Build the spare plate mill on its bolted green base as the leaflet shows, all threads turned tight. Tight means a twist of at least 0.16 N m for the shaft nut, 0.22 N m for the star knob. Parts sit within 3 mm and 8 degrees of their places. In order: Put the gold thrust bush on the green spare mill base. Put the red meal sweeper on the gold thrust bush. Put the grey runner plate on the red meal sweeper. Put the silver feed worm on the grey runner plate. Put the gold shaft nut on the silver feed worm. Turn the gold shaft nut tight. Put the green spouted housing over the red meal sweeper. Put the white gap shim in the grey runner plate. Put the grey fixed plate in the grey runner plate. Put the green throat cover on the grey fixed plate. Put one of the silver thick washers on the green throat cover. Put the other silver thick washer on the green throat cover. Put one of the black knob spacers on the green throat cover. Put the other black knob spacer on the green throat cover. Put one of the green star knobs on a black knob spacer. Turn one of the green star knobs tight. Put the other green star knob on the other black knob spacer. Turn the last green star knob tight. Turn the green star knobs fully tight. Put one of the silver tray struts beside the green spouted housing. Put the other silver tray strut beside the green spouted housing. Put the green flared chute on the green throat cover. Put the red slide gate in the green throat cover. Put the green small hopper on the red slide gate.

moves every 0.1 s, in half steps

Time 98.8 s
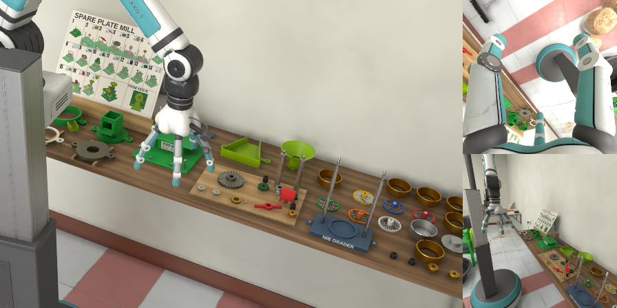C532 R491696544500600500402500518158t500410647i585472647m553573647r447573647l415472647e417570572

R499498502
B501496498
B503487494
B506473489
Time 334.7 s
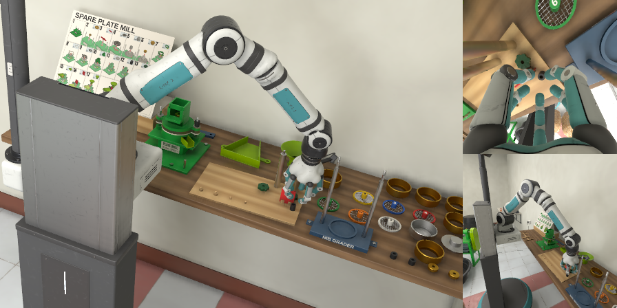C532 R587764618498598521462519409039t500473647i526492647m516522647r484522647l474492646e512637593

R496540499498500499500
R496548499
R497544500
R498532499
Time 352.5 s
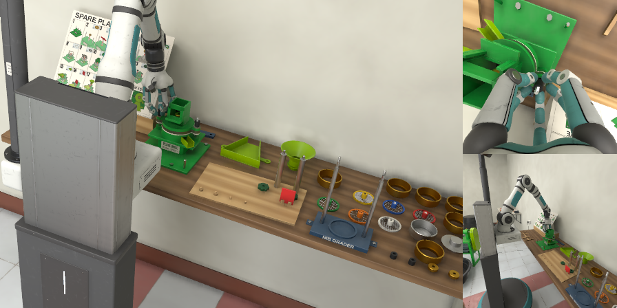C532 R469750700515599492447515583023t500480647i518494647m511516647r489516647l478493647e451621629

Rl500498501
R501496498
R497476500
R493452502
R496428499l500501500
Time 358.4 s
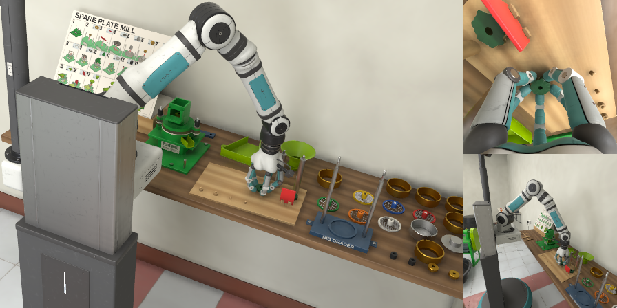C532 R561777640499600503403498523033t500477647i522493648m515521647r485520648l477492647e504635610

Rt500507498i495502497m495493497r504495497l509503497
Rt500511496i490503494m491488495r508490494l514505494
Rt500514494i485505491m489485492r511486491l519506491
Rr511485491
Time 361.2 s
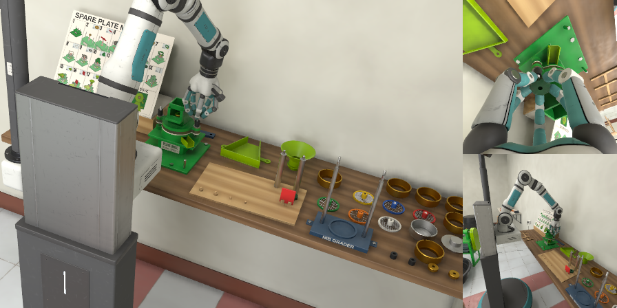C532 R503741688488599504407488536030t500479647i521494646m514519647r485520647l478493647e467617616

hold
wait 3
R501500496
hold
hold
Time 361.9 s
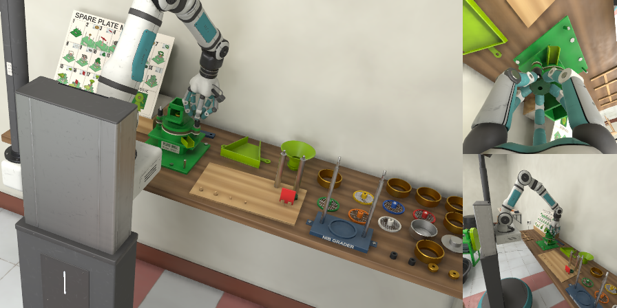C532 R503741688488599504407488536030t500479647i521494646m514519647r485520647l478493647e468617616

Ri485504491m488488492r511487491l517505491
hold
R501500498
R503504497
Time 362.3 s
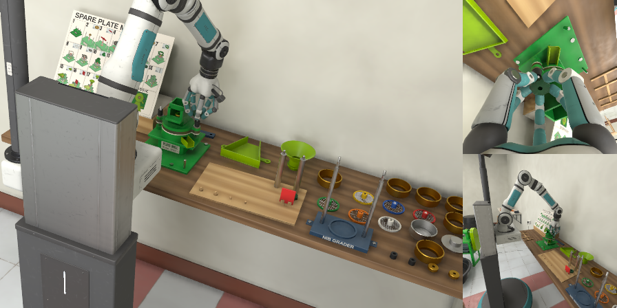C532 R503742688488599504407488536030t500479647i520494646m514520647r485520647l478493647e468617616

R501506496
R500506497
R498504499
R497504500
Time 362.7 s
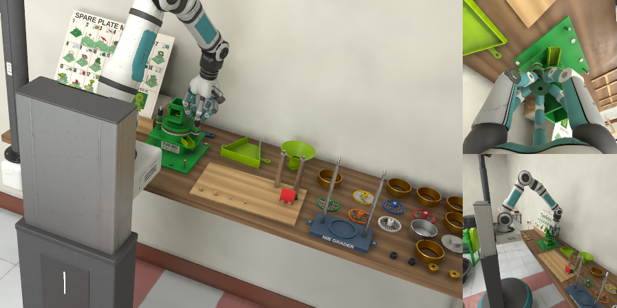C532 R503743688488599504407488536030t500479647i520494646m514520647r485520647l478493647e468617617

R497506500
R498508499
R498510499
hold
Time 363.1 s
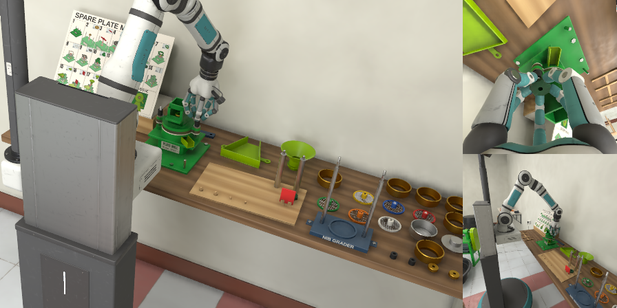C532 R503743688488599505407488536030t500479646i520494646m514520647r485520646l478494647e468618617

hold
R498502499i486503493l517504492
R500498497
hold
R500504497
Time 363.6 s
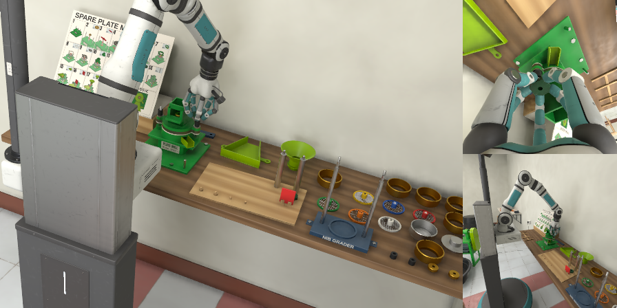C532 R503743688488599504407488536030t500479647i520494646m514520647r485520647l478494647e468617617

R500506497
R500510497
hold
hold
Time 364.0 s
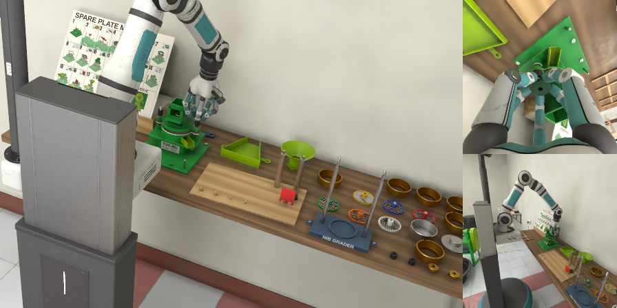C532 R503743688489599505407488536030t500479646i520494646m514520647r485520646l478494647e468618617

R498502499
R498498499
R497500500
R496502499
R496506499
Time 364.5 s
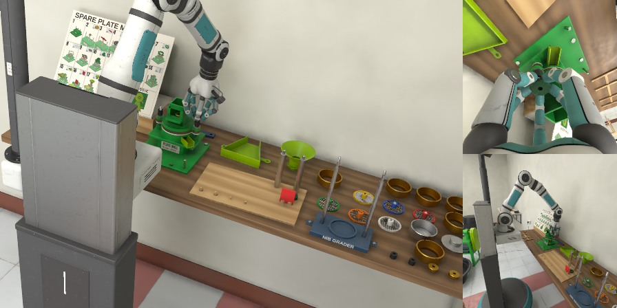C532 R503743688488599504407488536030t500479647i520493646m514520647r485520646l478493647e468617617

R497510497
hold
hold
R498502499
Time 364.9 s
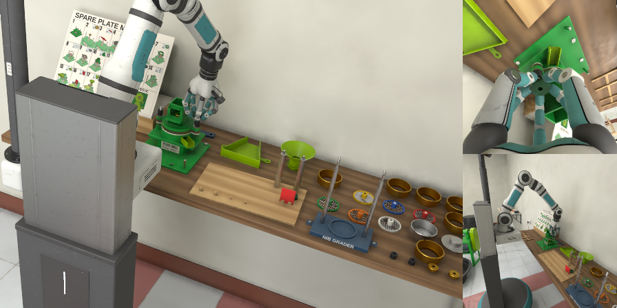C532 R503743688489599505407488536030t500479647i520494646m514520647r485520646l478493647e468617617

R498498499
R500500500
R501502498
R501506498
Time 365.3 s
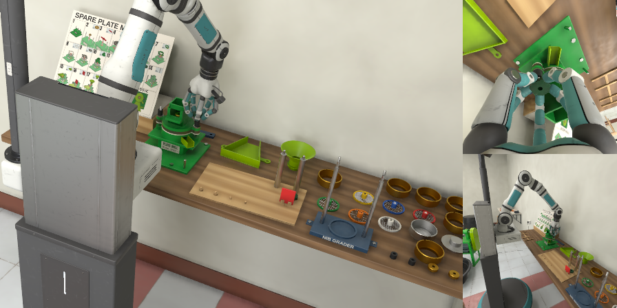C532 R503743688488599504407488536030t500479647i520493646m514520647r485520646l478493647e468618617

R501510498
hold
hold
R500502497
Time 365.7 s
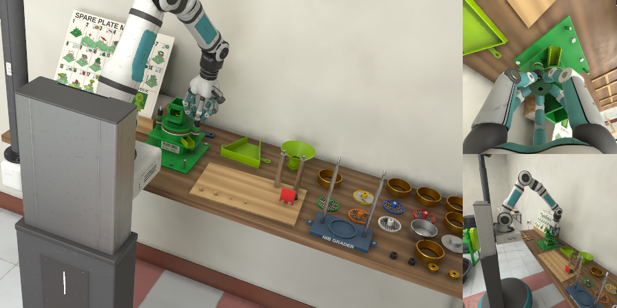C532 R503743688488599505407488536030t500479646i520494646m514520647r485520646l478494647e468618617

R498498496
R497500495
R497502495
R497506495
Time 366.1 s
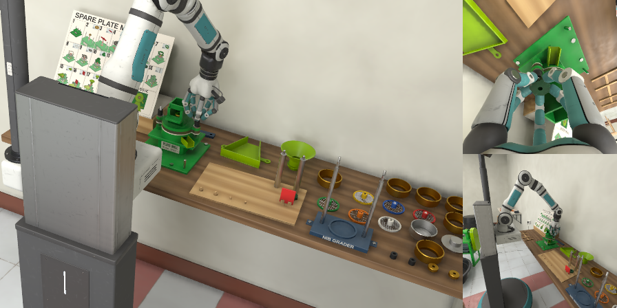C532 R503743688489599505407488536030t500479647i520494646m514520647r485520646l478494647e468617617

R498510496t499511495i487504494m487487492r512487492l518505491
hold
hold
R497502497
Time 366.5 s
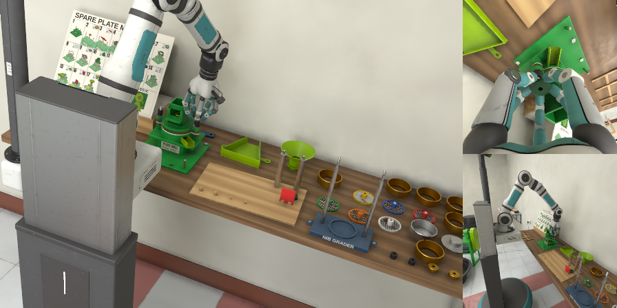C532 R503743688489599505407488536030t500479646i521494646m514520647r485520647l478494647e468617617

R497498497
R498500499
R500504500
R500506500
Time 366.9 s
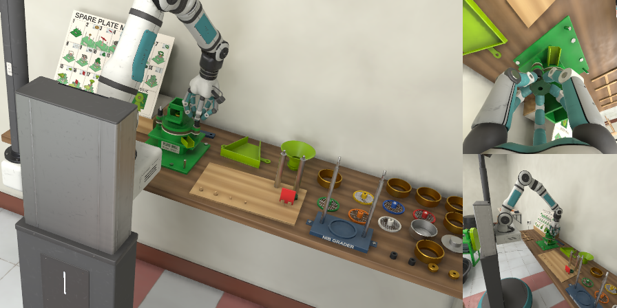C532 R503743688488599504407488536030t500479647i521494646m514520647r485520647l478494647e468618617

R498510499
hold
hold
hold
R498504499
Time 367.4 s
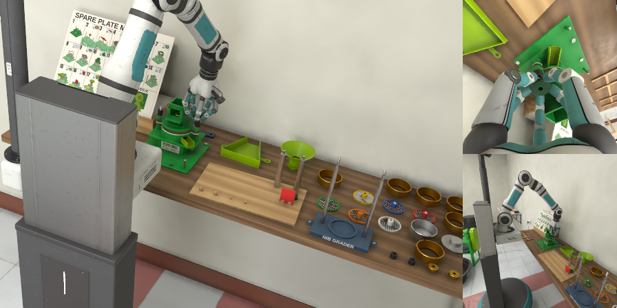C532 R503743688488599505407488536030t500479647i521494646m514520647r485520647l478494647e468618617

R500498497
R498500496
R500502494
R500506494
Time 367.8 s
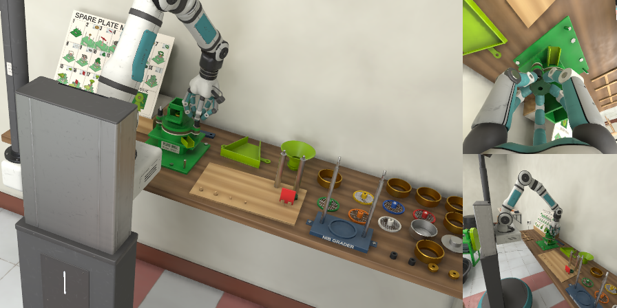C532 R503743688488599504407488536031t500479647i521494646m514520647r485520647l478494647e468617617

R500510494
hold
hold
R500504497
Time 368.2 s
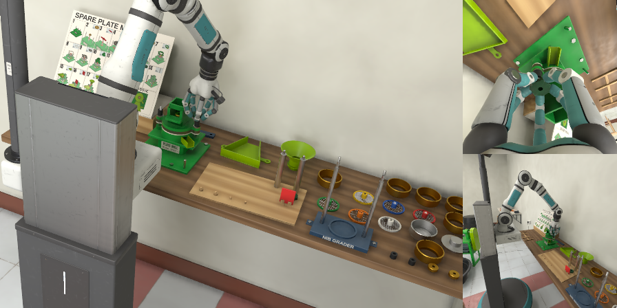C532 R503743688489599505407488536030t500480647i521494646m514520647r485520647l478494647e468617617

R501498498
hold
R504502498
R504506498
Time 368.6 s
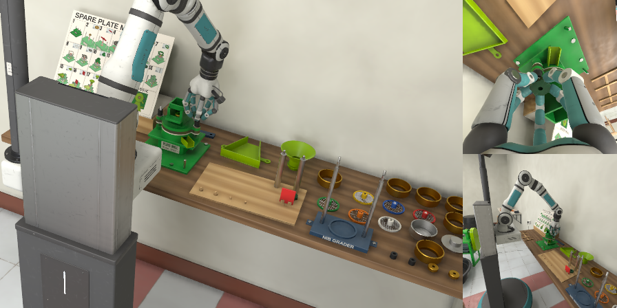C532 R503743688488599504407488536031t500479647i521494646m514520647r486520647l478494647e468618617

R501510498
hold
hold
R501502498
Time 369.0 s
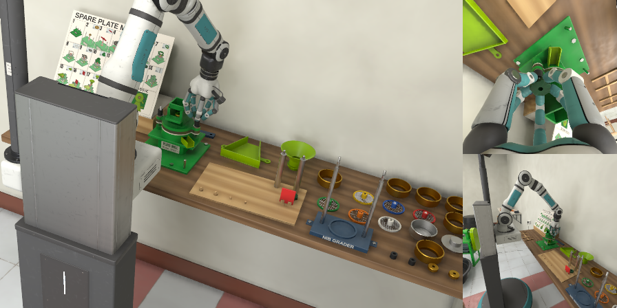C532 R503743688488599505407488536031t500480647i521494646m514520647r486520647l478494647e468618617

R500498500
hold
R499502502
R498506499
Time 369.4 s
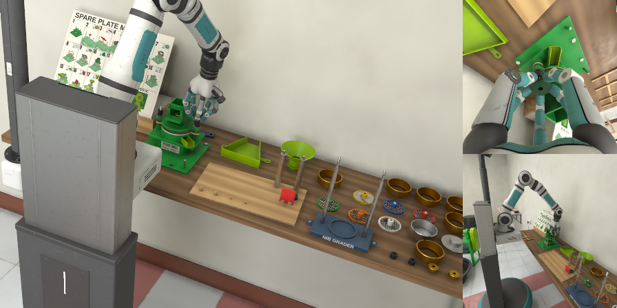C532 R503743688488599504407488536031t500479647i521494646m514520647r486520647l478494647e468618617

R498510499
hold
hold
R498502499
R497498497t499510495m487486490r512486491l517504492
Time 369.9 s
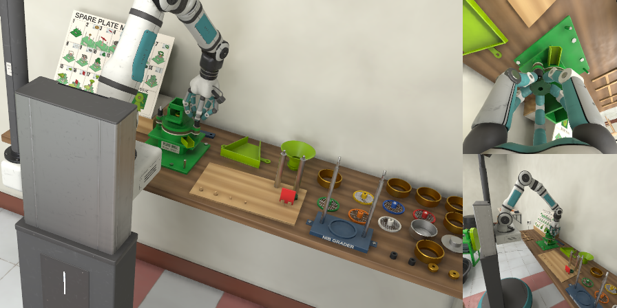C532 R503743688489599504407488536031t500479647i521494646m514520647r486520647l478494647e468618617

R496500499
R496502499
R497506497
R497510497
